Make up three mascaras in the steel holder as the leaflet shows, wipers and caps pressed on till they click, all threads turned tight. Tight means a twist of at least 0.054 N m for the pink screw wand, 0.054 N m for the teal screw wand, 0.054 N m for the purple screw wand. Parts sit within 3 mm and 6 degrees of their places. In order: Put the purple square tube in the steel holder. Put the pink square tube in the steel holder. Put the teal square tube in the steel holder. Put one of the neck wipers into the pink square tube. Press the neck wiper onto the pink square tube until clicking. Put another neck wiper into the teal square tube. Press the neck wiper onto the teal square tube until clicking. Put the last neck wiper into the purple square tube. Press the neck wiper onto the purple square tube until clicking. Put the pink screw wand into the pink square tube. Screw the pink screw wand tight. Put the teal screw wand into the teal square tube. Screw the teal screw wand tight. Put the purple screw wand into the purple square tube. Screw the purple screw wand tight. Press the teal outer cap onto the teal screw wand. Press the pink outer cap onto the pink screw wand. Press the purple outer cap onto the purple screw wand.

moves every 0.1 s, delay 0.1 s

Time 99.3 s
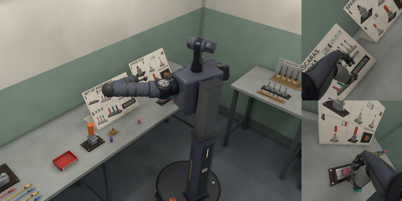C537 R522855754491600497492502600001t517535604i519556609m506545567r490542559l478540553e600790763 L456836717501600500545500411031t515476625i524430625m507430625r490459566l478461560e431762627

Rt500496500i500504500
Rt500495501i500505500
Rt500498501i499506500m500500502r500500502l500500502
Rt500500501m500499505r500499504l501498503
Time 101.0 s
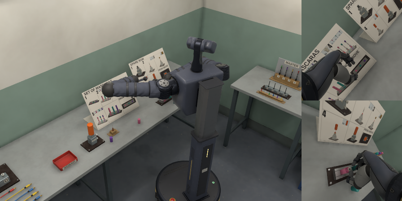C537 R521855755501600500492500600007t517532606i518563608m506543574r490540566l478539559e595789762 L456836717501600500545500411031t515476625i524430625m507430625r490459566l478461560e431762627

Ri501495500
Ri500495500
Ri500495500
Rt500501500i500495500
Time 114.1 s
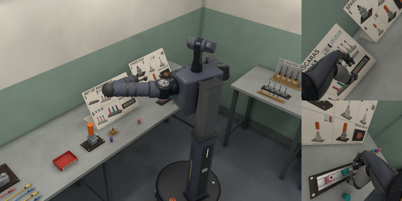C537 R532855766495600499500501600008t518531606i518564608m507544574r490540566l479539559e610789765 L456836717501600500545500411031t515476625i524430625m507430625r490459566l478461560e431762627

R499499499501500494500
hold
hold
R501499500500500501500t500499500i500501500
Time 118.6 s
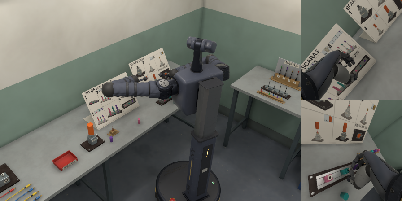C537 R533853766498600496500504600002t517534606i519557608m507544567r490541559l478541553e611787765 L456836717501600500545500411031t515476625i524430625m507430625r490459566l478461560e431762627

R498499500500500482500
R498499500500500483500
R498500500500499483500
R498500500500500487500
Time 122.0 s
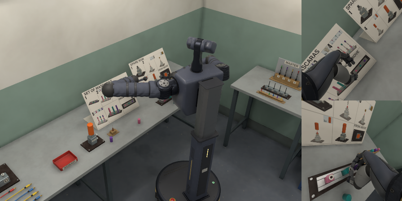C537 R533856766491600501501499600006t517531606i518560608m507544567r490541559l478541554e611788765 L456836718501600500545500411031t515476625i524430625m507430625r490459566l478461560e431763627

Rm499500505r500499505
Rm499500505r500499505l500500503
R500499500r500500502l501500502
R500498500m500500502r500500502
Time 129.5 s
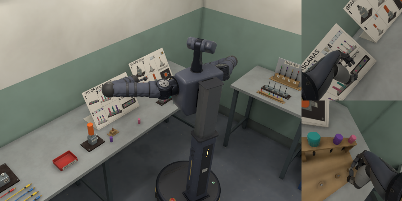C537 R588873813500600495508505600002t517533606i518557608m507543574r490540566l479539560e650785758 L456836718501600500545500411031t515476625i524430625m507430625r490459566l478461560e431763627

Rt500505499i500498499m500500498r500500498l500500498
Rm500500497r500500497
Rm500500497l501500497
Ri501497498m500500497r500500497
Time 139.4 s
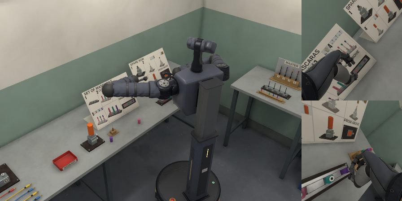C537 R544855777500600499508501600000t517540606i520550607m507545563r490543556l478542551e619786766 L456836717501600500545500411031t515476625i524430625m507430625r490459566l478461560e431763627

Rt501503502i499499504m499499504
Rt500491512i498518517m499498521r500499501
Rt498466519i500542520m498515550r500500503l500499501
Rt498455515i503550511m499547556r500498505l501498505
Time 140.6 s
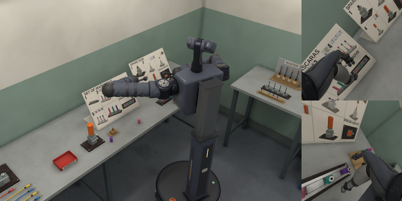C537 R544854778501600499507501600096t515488623i524601626m506606626r490540566l478540559e619786766 L456836718501600500545500411031t515476625i524430625m507430625r490459566l478461560e431763627

R511469516500487500500t500511501i500492499
R512467518500485500500t500513501m500489500e529476499
R514468521500484500500i500492499m500489500e530474497
R515470525500484500500i500488500m500489500
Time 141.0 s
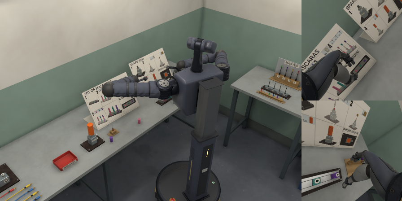C537 R549840786501600500484501599073t515503626i523591625m506591626r490540566l479539559e633775765 L456836717501600500545500411031t515476625i524430625m507430625r490459566l478461560e431763627

R518475529500483501500t500503498i500487500m500488499
R520480532500483501500t500507499i500488500m500488499
R522488535500483501500t500510500i500488500m500488500
R523495536500483500500t500511500i500490500m500489500
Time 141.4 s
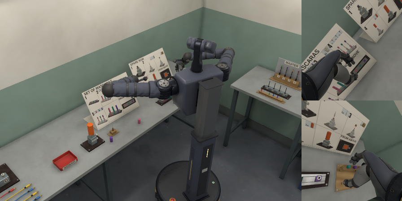C537 R557831800500600499460501592051t515509624i523575625m506576625r490540566l479539559e646770762 L456836717501600500545500411031t515476625i524430625m507430625r490459566l478461560e431763627

R523501537500484500500t500511500i500495500m500495500
R522506537500484500500t500510500i500498500m500496500
R522512535500483500500t500500499i500499500m500499500
R521516532501483501500t500503499i500496499m500495499r500500499l500500499e502504499
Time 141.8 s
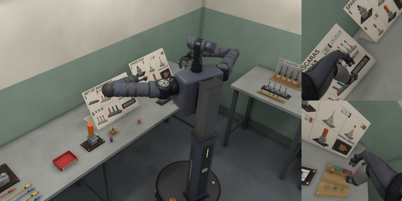C537 R565833813501600499442501581035t515520625i523570625m506570625r490540566l479539559e651770759 L456836718501600500545500411031t515476625i524430625m507430625r490459566l478461560e431763627

R518519528501485501500t500501500i501500500m500499500r500500501l500501500e498505501
R515521523501488500500t500507500i500498500m500498500r500500499
R509523515501491500500t500502501i500502501m500502501r500500501l500500501
R505521509501494500500t500502500i500499500m500499500r500500499
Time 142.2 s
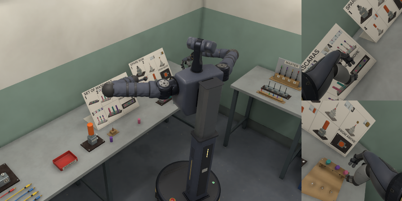C537 R572841825500600499427501568030t515523624i524568625m506568625r490540566l479540559e650773759 L456836718501600500545500411031t515476625i524430625m507430625r490459566l478461560e431763627

R502513503501496500500t500501500i500501500m500501500r500500501
hold
R501500500500500500500
hold
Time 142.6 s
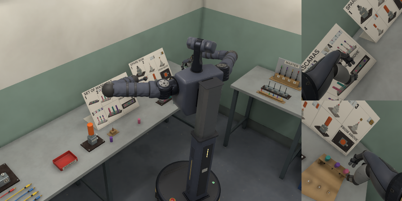C537 R573846826500600500424500565029t515524624i524569625m506569625r490540567l479539560e649776760 L456836718501600500545500411031t515476625i524430625m507430625r490459566l478461560e431763627

hold
R499505500
R499510500
R500517499
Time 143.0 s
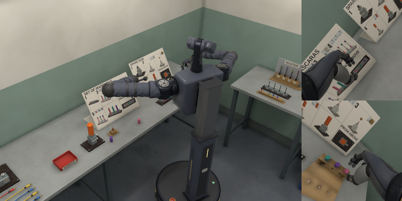C537 R573847826500600500424500565029t515524624i524569625m506569625r490540567l479539560e649776760 L456836718501600500545500411031t515476625i524430625m507430625r490459566l478461560e431763627

R500519499
R500515500
R500507501
R500502500
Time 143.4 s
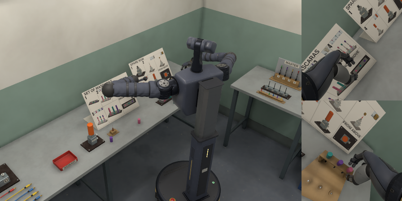C537 R573854826500600500424500565029t515524624i524569625m506569625r490540567l479539560e647779760 L456836718501600500545500411031t515476625i524430625m507430625r490459566l478461560e431763627

hold
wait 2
R500500500t500508500i500492500m500492500
Rt500512500i500488500m500488500
Rt500507500i500494500m500495500r500500499
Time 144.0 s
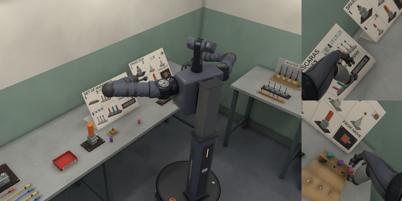C537 R573854826500600500424500565027t515526624i524567625m506567625r490540567l479539560e647780760 L456836718501600500545500411031t515476625i524430625m507430625r490459566l478461560e431763627

Rt500506499i499497499m500498499l500500499
Rt501511496i499496498m500496497r500500497l501500497
Rt501517494i499492497m499491496r500500497
R500492500t500510497i499495498m500494498r500500497
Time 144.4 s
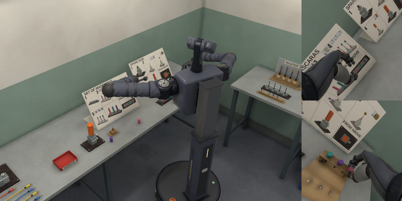C537 R573854826500600500424500565011t516535624i523560625m506561625r490540565l479539558e647780760 L456836718501600500545500411031t515476625i524430625m507430625r490459566l478461560e431763627

R500477500i499494498m500494498r500500497l501500497
R500461500r500500497e506481500
R500450499r500500497
R496450494500492500500t500510497r500500497l500500498
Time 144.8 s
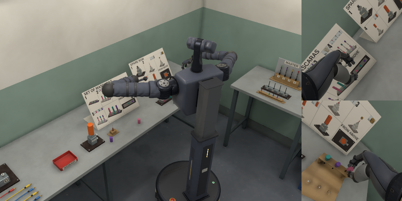C537 R573845826500600500424500565010t516535624i524560625m507560625r490540561l479539555e649776760 L456836718501600500545500411031t515476625i524430625m507430625r490459566l478461560e431762627

R488462483499478500500
R480476473499468500500t501512495i499494498m499493497r500501497l500501498
R475487467500463500500t501514495i499493498l500501498
R472494464500462500500t501515495m499492497
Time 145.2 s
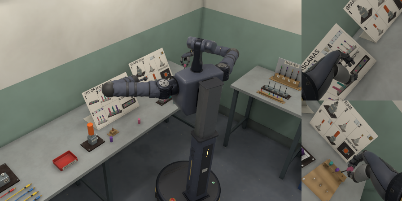C537 R569828820500600500409500542010t515535624i524559625m506560625r490540559l479539553e650771759 L456836717501600500545500411031t515476625i524430625m507430625r490459566l478461560e431762627

R471497463499462500500i498492497r499501499l500501499e481504508
R472499462499462500500e475503511
R472500463499462500500i498491497r500501499l500501499e473503510
R472501463499462500500
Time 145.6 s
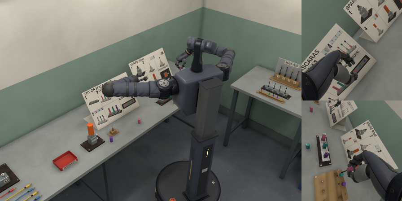C537 R556826802500600500402500481009t515535624i523559625m505559625r490541557l478541551e640773764 L456836718501600500545500411031t515476625i524430625m507430625r490459566l478461560e431763627

R472501463500462500500
R472501463500463500500r499502499
R473500463499463500500
R473500463499463500500e457500506
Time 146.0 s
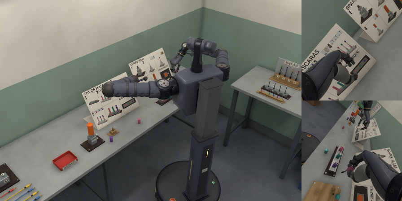C537 R545827789500600500422500437009t515535624i524559625m505559625r490542556l478541551e629775766 L456836718501600500545500411031t515476625i524430625m507430625r490459566l478461560e431763627

R472500463500463500500
R472500463500463500500
R473501463500462499500
R473503464500463499500e450499494
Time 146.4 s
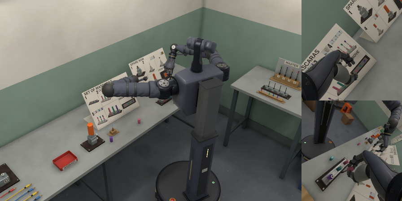C537 R533827771500600500474500404009t515535624i524559625m505559625r490543556l478541551e605776767 L456836718501600500545500411031t515476625i524430625m507430625r490459566l478461560e431763627

R473505464500464500500e451500491
R477509469500470500500e457502490
R483513477500479500500
R490511486500489500500
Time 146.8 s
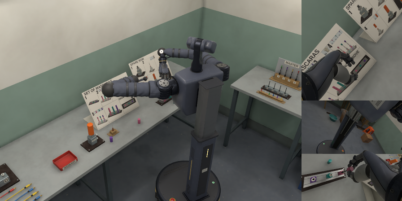C537 R523829758500600500518500402009t515535624i524559625m505559625r490543556l478541551e590776764 L456836717501600500545500411031t515476625i524430625m507430625r490459566l478461560e431763627

R497506494
hold
hold
hold
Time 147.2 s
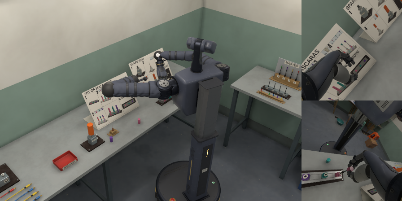C537 R521832754500600500527500404009t515535624i524559625m505559625r490543556l478541551e586778762 L456836718501600500545500411031t515476625i524430625m507430625r490459566l478461560e431763627

R499501501499500500500t500515494
R499502502498500501500
R499503502498500502500
R500504501499500501500
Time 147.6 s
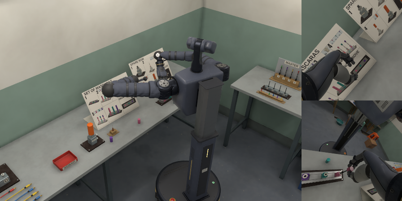C537 R520832754499600498527498404009t514535623i524559625m505559625r490543556l478541551e586779762 L456836717501600500545500411031t515476625i524430625m507430625r490459566l478461560e431763627

R500505500
R500505500
R500505500
R500505500
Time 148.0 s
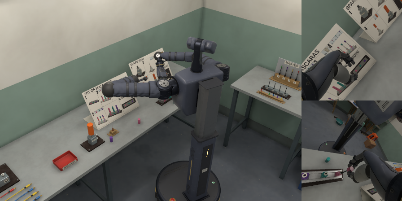C537 R520834755499600498527498404009t514535623i524559625m505559625r490543556l478541551e585780762 L456836717501600500545500411031t515476625i524430625m507430625r490459566l478461560e431763627

R501504500
R501504500
hold
R500500501
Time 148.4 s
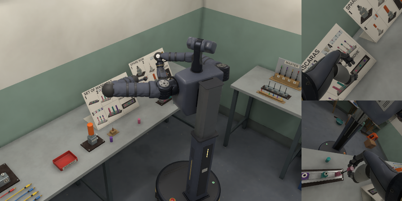C537 R520835754499600498528498404008t514536623i524559625m505559625r490543556l478541551e585780762 L456836717501600500545500411031t515476625i524430625m507430625r490459566l478461560e431763627

hold
hold
Rt502514496
hold
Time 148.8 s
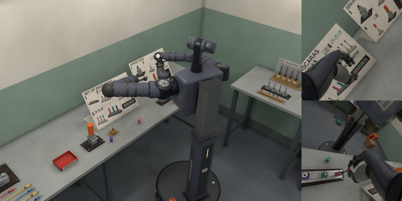C537 R520835755499600498527498404008t514536623i524559625m505559625r490543556l478541551e585780762 L456836718501600500545500411031t515476625i524430625m507430625r490459566l478461560e431763627

hold
R500496500
R500492500
R500493500
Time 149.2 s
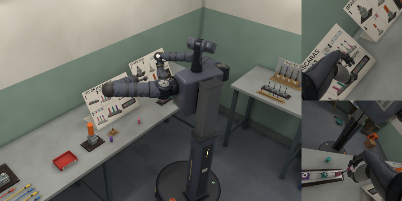C537 R520834755499600498527498404009t514535624i524559625m505559625r490543556l478541551e585779762 L456836718501600500545500411031t515476625i524430625m507430625r490459566l478461560e431763627

R500497499
hold
hold
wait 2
R501500500500500499500
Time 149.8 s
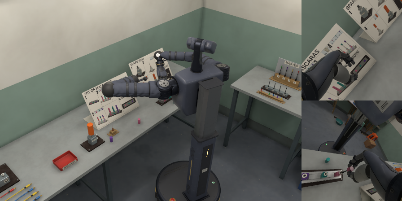C537 R520833754499600498527498404009t514535624i524559625m505559625r490543556l478541551e585779762 L456836718501600500545500411031t515476625i524430625m507430625r490459566l478461560e431763627

R501502500
R500504500
R500505500
R500505500
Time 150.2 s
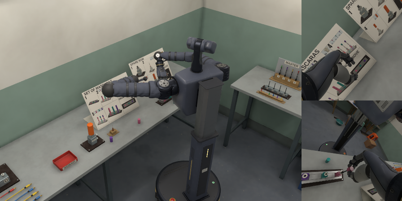C537 R520834754500600498527498404009t514535624i524559625m505559625r490543556l478541551e585780762 L456836718501600500545500411031t515476625i524430625m507430625r490459566l478461560e431763627

R500505500
R500505500
Rt503515495
hold
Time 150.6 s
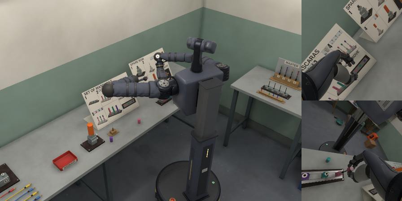C537 R520836755500600498527498404009t514535624i524559625m505559625r490543556l478541551e585781761 L456836718501600500545500411031t515476625i524430625m507430625r490459566l478461560e431763627

hold
R500508500
R500517500
R501523500
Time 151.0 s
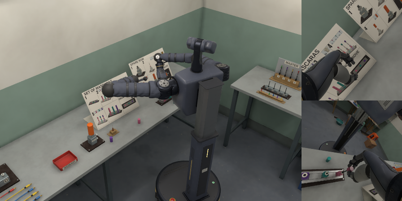C537 R520838755500600498527498404009t515535624i524559625m505559625r490543556l478541551e585781761 L456836717501600500545500411031t515476625i524430625m507430625r490459566l478461560e431763627

R500524500
R500524500
R501523499e496509497
R501517500e497505498
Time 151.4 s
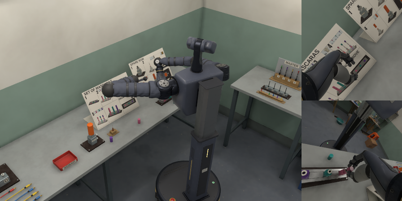C537 R520849755500600498527498404009t515535624i524559625m505559625r490543556l478541551e583788759 L456836718501600500545500411031t515476625i524430625m507430625r490459566l478461560e431763627

R500511500
R500507500
R500508500500504500500
R500506501500523500500
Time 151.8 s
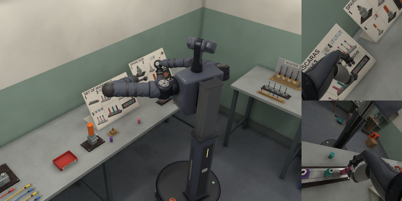C537 R520852754500600497526498403008t515535624i524559625m505558624r490543556l478541551e583789759 L456836717501600500545500411031t515476625i524430625m507430625r490459566l478461560e431763627

R501505501500544500500e545508512
R503503500500555500500e558507513
R503499499500557501500
R502499498500556501500e558499506
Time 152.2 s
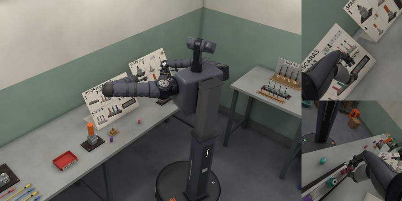C537 R521854755499600499466499406008t515535624i524559625m505558624r490543556l478541551e598791763 L456836718501600500545500411031t515476625i524430625m507430625r490459566l478461560e431763627

R501499499500554501500e549489505
R501499499500546501500
R501499499499538501500e524484503
R500499499500533501500
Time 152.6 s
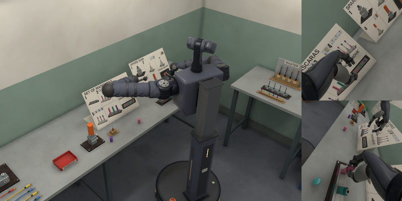C537 R521854754498600500412499452008t515535624i524559625m505558624r490543556l478541551e617788765 L456836717501600500545500411031t515476625i524430625m507430625r490459566l478461560e431763627

R500499498500531501500t502515495i498490497m501495498e509483503
R500499498500530501500
R500499498500530500500
R500499498500531500500
